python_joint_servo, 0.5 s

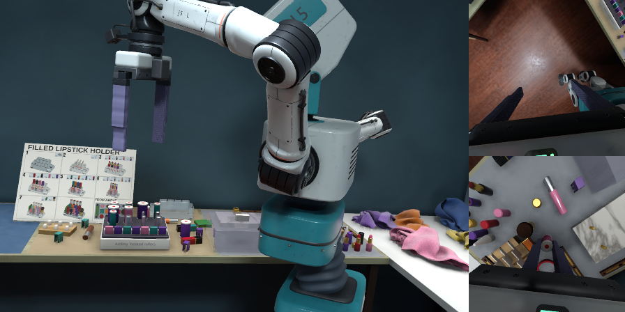R joints 66 121 -101 106 94 -57 -95, 147 -614 834, -1 0 -100, 98 -22 -1, 28. L joints 13 136 9 100 140 -101 14, 306 398 1242, 0 0 -100, 0 -100 0, 128. Torso joints 376. Base. Camera -162 1159 1390, 33 -93 -18, -93 -35 9
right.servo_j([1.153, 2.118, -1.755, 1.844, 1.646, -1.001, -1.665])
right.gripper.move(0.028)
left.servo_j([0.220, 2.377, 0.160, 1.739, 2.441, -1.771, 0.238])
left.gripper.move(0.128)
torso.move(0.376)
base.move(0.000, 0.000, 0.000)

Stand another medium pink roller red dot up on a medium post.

right.servo_j([1.132, 2.172, -1.575, 1.925, 1.686, -1.143, -1.621])
right.gripper.move(0.000)
left.servo_j([0.218, 2.378, 0.161, 1.738, 2.441, -1.770, 0.238])
